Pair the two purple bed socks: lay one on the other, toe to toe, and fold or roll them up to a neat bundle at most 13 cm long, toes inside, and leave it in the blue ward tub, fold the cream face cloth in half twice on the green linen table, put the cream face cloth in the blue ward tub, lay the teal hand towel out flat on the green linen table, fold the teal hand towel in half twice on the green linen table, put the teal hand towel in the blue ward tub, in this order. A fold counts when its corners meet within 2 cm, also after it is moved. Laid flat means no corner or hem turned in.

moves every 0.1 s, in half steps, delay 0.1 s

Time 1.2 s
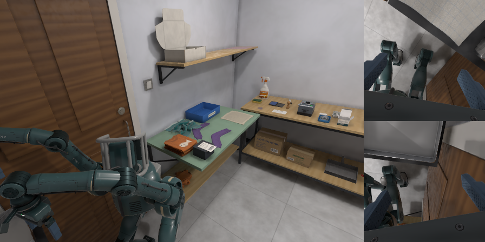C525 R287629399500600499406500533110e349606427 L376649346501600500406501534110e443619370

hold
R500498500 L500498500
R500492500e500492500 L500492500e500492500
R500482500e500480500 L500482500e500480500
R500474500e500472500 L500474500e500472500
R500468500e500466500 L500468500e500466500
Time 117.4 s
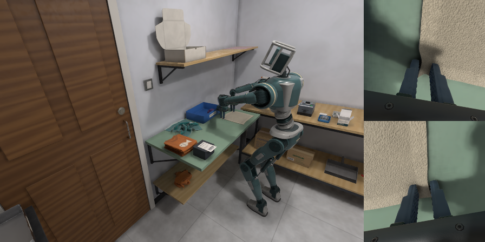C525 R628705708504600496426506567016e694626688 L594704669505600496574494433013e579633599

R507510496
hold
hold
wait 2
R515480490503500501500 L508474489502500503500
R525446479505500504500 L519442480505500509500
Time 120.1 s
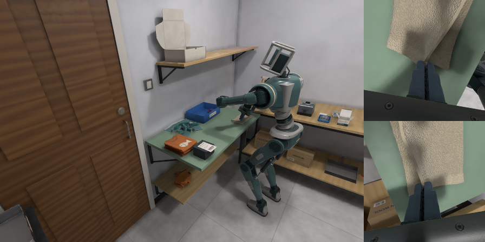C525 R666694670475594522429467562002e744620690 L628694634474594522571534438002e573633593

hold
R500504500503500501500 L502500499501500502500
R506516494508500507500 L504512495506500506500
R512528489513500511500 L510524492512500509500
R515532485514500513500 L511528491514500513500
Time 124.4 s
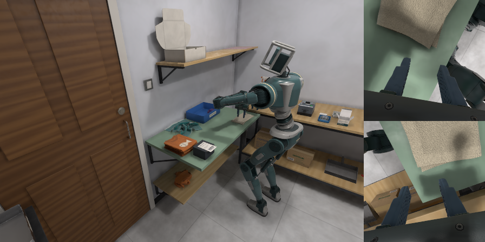C525 R674687672500600500442500581047e745613691 L625684628500600500583500445048e566630583

R491502505500560500500 L431476515500474500540
R491502505500560500500 L431476515500474500540
R492502507500558500500 L433478515500472500540
R492502507500560500500e490498503 L433478515501472502500
R491502505498560501500 L433476515501474502500e487478477
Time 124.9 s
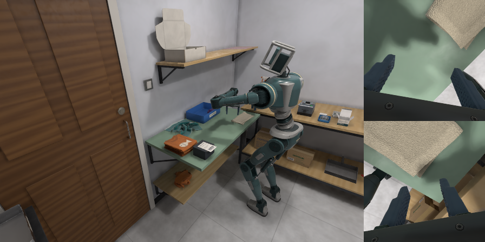C525 R672687674501600500495500600047e743615691 L606677632500600500595500468093e560625573

R490502506499560503500 L431476515500474500500e488476479
R491504505501558502500 L434476516500474500500
R491508505498558501500 L433476515500474500500
R489512504497560502500 L433476515500472500500
R489522504497556502500 L433478515501472502500
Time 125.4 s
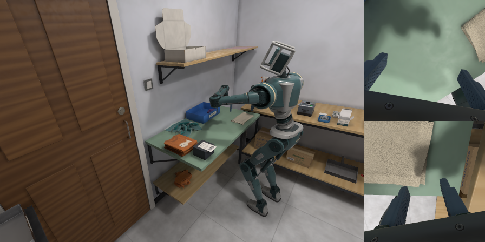C525 R669689675500600499550501587047e741616692 L587670636501600500600499493110e557620567

R493544499494536506500 L433478515501474502500
R494564497492514507500 L434476516500474500500
R498566497 L434476516500474500500
R499556498 L437478514500476500500
R500532500 L461488508500486500500
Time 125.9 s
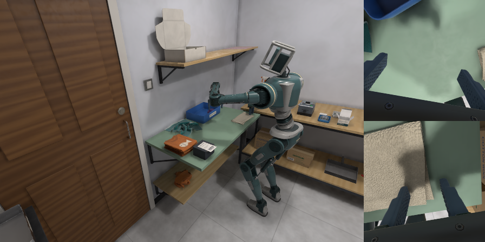C525 R667703675496600494568507573047e739623691 L568664640501600500598499519110e556617566

L488496502
hold
hold
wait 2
R497504495500500500460
R489502488500500500460
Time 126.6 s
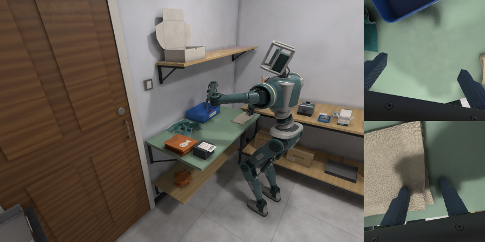C525 R667704675495600494568507573047e739624691 L565663640501600500597499522110e556616566

R486502483502500499460
R487502484502500499466
R491504489
R497506495
hold
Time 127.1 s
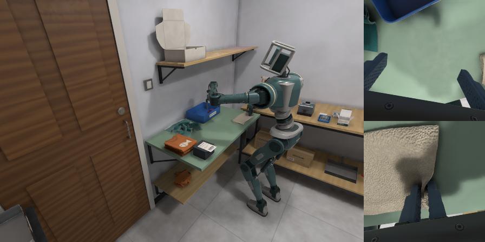C525 R664704671495600495568507573008e736625691 L565663640501600500597499522110e556616566

R501508497
hold
hold
R492472490503498494500
R482438480508498489500
R471430473510500490500
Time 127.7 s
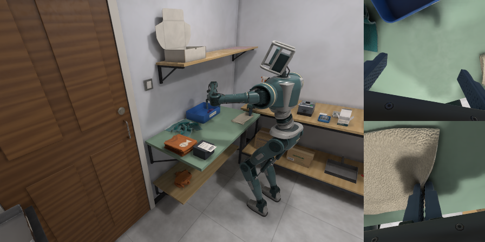C525 R663702670496600496568506573004e734625692 L565663641501600500597499522110e556616566

R464434468510500490500
R461444462510500490500
R453452457510500490500e411480504
R451468454510500490500e399482495
R448482451514500488500
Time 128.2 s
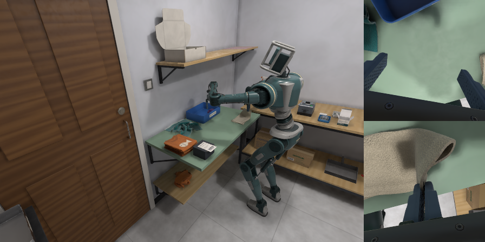C525 R653685661506600506567492573004e715620694 L565663641501600500597499522110e556616566

R447500449516500487500
R447514449515500485500
R451528454515500485500
R457538460514500488500
R464544465513500490500
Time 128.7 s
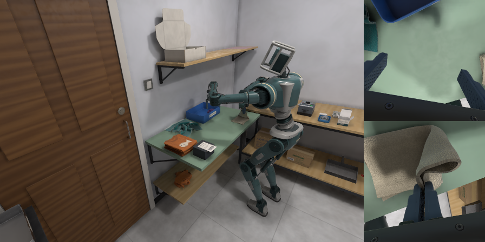C525 R639686647519596519565473571004e685621685 L565663641501600500597499522110e556616566

R471544473511500491500
R483528486506500494500
hold
R500500500
hold
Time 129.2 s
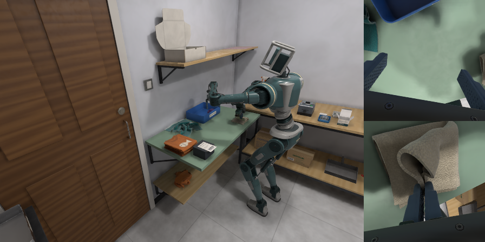C525 R633694641526593526563463568004e673626676 L565663641501600500597499522110e556616566

R500500500502500499500
hold
hold
R495506496505500497500
R489516488511500491500
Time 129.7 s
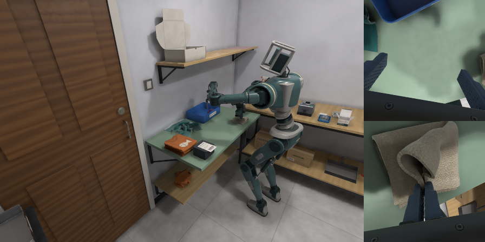C525 R633694641526593527563463568004e673626676 L565663641501600500597499522110e556616566

R486522483514500488500
R486524483516500487500
R489518488511498491500
hold
R500502500502500499500
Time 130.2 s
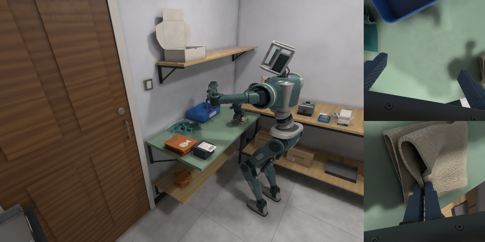C525 R630700637534587537559450564004e664630666 L565663641501600500597499522110e556616566

hold
R500500500
R500500500500500500526
Re498492501
hold
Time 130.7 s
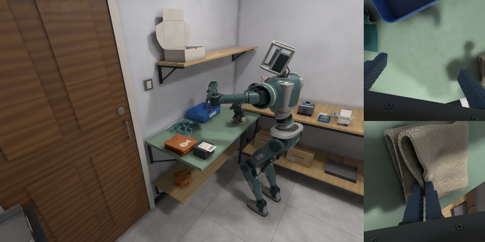C525 R630700637534586537559450563010e664630666 L565663641501600500597499522110e556616566

hold
hold
R493486492492500507500
R482466480484502516500
R484460475481514524500
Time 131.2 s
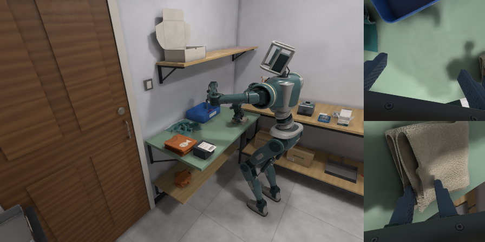C525 R629699637532588536560452565030e664628667 L565663641501600500597499522110e556616566

R494464476482532530500
R502472478485542531500
R508482482489546529500
R512486484489550525500
R515486485488552520500e540510526
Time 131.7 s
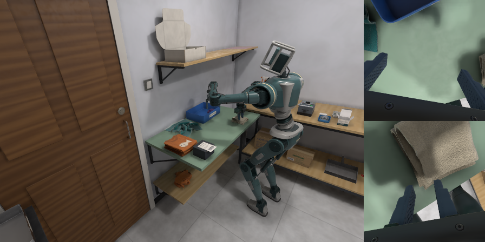C525 R628690630514598515586480547030e673628675 L565663641501600500597499522110e556616566

R515488485487552518500e538510523
R513488486487552518500
R510492490489538513500
hold
hold
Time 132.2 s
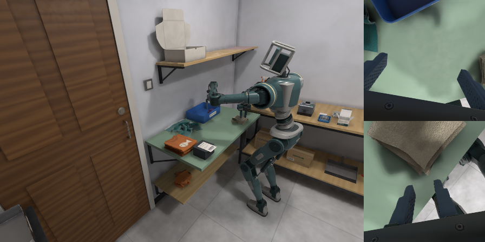C525 R632686627500600501600500505030e683632681 L565663641501600500597499522110e556616566

R500500500500500500500
hold
R501500502500496500505
R502500503500476500500
R503500505500456500500
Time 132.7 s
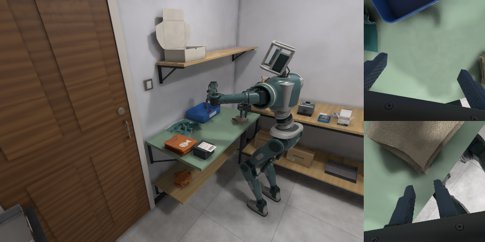C525 R632686627500600500600500505030e683632681 L565663641501600500597499522110e556616566

R506500506502450499500
R506500506502450499500
R506500506499450498500
R506500506499448498500
R504500507500448500500
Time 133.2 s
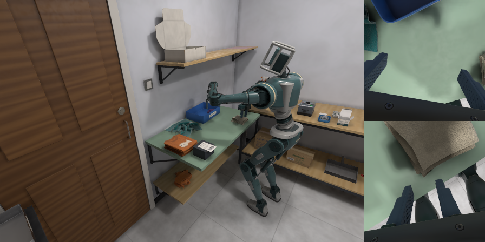C525 R633686628500600500588500548035e684629683 L565663641501600500597499522110e556616566

R504500507500454500500
R502500503500474500500
hold
hold
hold
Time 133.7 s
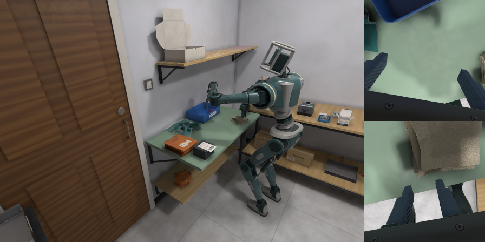C525 R634686629500600500568500573035e686628684 L565663641501600500597499522110e556616566

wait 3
R485522518503500498500e494500497
R472546532505500497500e489506492
R475552530504500495500
R485550518
R493546508
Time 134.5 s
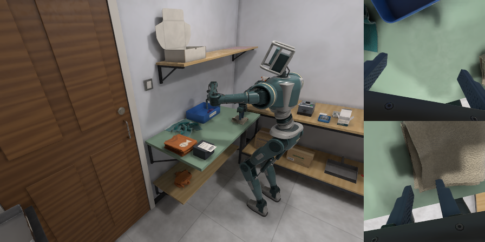C525 R629694634503600502568497573035e684629682 L565663641501600500597499522110e556616566

R497542504
R500524500
R500508500
R500502500500500500497
R500502500500500500496
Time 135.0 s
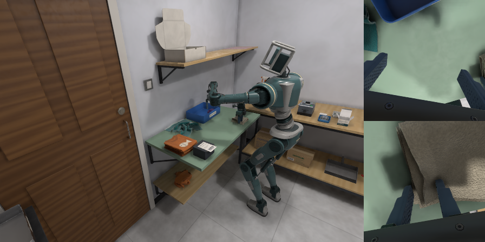C525 R628702635503600503568496573035e684633681 L565663641501600500597499522110e556616566

R500502500
hold
hold
R502502503500500500490
R507500508500500500490
R509500509498500501490
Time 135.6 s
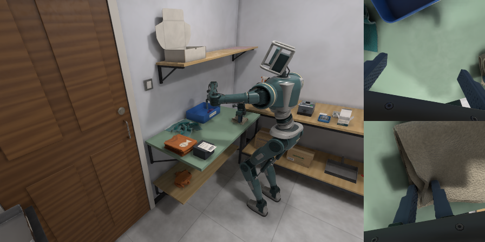C525 R629702636503600503568495573023e684633681 L565663641501600500597499522110e556616566

R510502510498500501490
R507502505500500500493
R504502503500500500494
R503504501
hold
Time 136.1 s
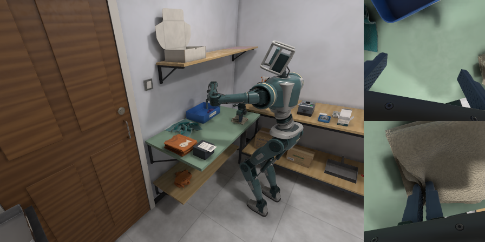C525 R630702637502600503568496573007e686633682 L565663640501600500597499522110e556616566

hold
R510474510503500498500
R520446519506498494500
R525436525508498493500
R529436527508498493500
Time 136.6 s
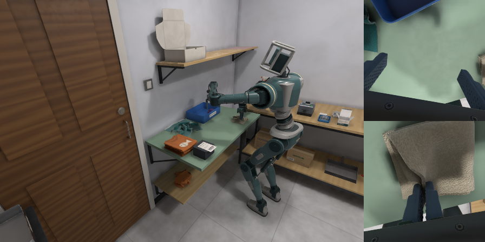C525 R633695640505600506567493574006e687630684 L565663641501600500597499522110e556616566

R534440532510498490500
R536452532514498488500
R519476514514496488500
R501502493515496485490e455488481
R483524473515498485500
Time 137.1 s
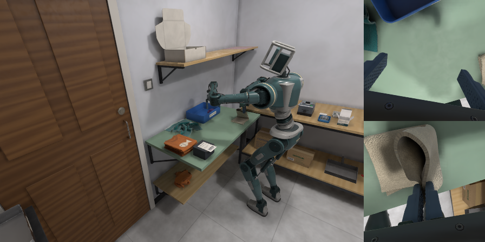C525 R640683646514598517564478574006e689621687 L565663641501600500597499522110e556616566

R471536464514498488500
R472544465513496490500
R477546471511496491500
R488528482
R497508495502500499500
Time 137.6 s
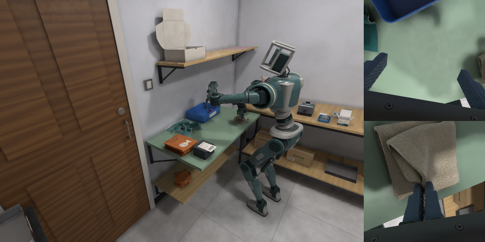C525 R634693638523593529559463572005e672625676 L565663641501600500597499522110e556616566

R500500500
hold
hold
hold
hold
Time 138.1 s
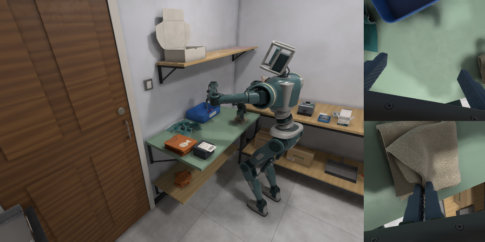C525 R633694638523593529559463572005e671626675 L565663641501600500597499522110e556616566

hold
hold
R493512492506500494500
R487524484512500489500e455498461
R483526482516500487500e448492451
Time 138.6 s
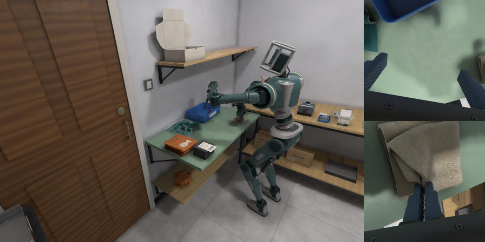C525 R633696636526591531558459571005e670627673 L565663641501600500597499522110e556616566

R485522485515500490500e455498452
R491514491
R498506497503500498500
hold
hold
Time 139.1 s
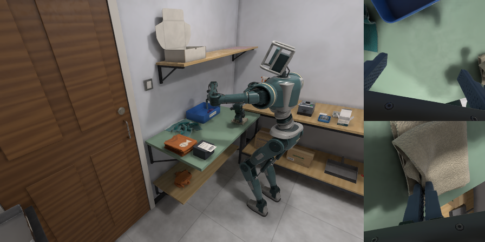C525 R630700634531587539555450567005e661626664 L565663641501600500597499522110e556616566

R500500500500500500525
hold
hold
hold
hold
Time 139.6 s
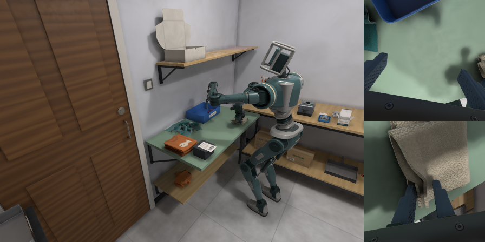C525 R630700634531587539555450567030e661626664 L565663641501600500597499522110e556616566

hold
R499496498498500501500
R490478487488502511500
R482460476479508521500
R487460477481522527500
R497468481483538532500
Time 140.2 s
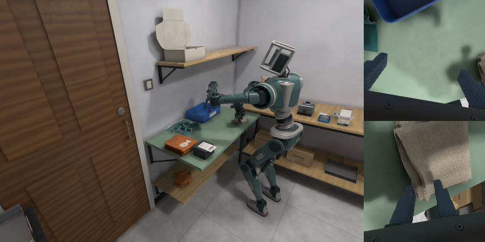C525 R629696632527590533559457569030e663624667 L565663641501600500597499522110e556616566

R505476488487548530500
R511484491487552526500
R512488493487554521500e543508533
R511488496487554518500e542506530
R511488496486554517500
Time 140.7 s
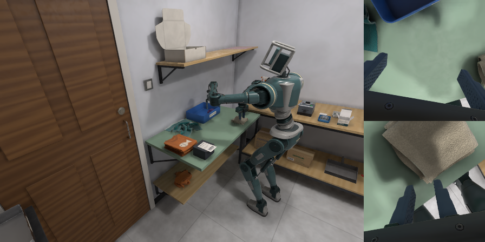C525 R629689627509599510592488537030e674625677 L565663641501600500597499522110e556616566

R512490493485550515500
R507494496491530509500
R503498501497510504500
hold
hold
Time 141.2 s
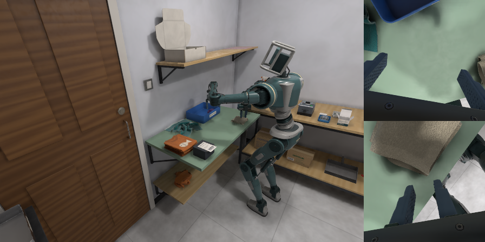C525 R632686627500600500600500504030e682628682 L565663641501600500597499522110e556616566

R502536512500500500540
R502568524502500499540
R503570521502500499540
R502556508500498500540
R501548506500498500540e505516497
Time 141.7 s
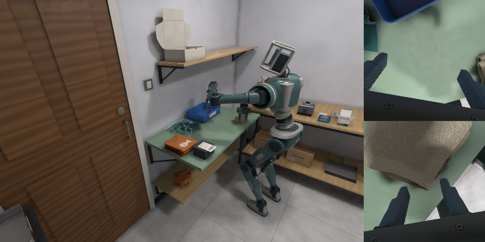C525 R632697630500600500600500504053e685633682 L565663641501600500597499522110e556616566

R500540512500500500540
R499526523500500500539
R500514532
R501514527
hold
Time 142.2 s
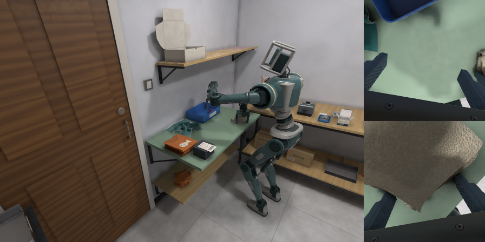C525 R632705634499600500600501505098e688636683 L565663640500600500597499522110e556616566

R503512505500502496500
L498500501
R502508503
R501492502501502493500
R497474499500502491500
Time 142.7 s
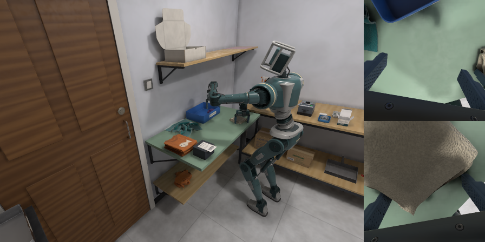C525 R632705636498600500600502505110e689636683 L565663640501600500597499522110e556616566

R491462491501506493500
R483460486500512496500
R479464482499518498500
R474468482499520498500
R484482488502512499500e479490491
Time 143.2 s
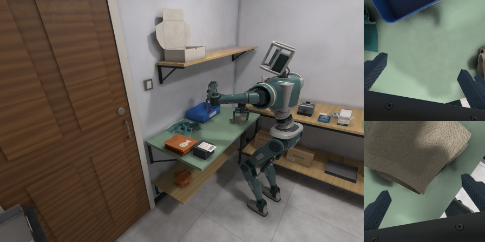C525 R628695632502600500600498494110e684633682 L565663641501600500597499522110e556616566

R495494496e492492498
R500500500500500500500e498494501
Re500500500
hold
hold
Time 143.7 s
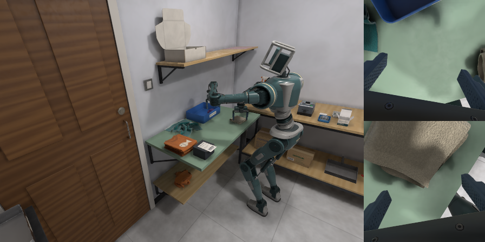C525 R626694631503600500600497491110e681631680 L565663641501600500597499522110e556616566

R499518503
R498536505499498503500
R498542505
R499540507499498503500
R500534512500498504500
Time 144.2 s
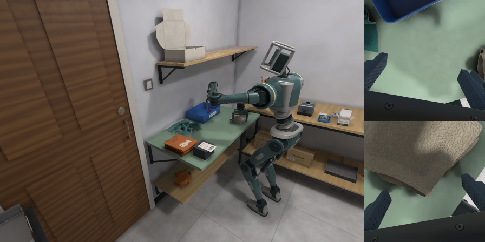C525 R626701632501600500600499492110e682634680 L565663641501600500597499522110e556616566

R501528518
R502516524500498500500
R503506526
R501506522
hold
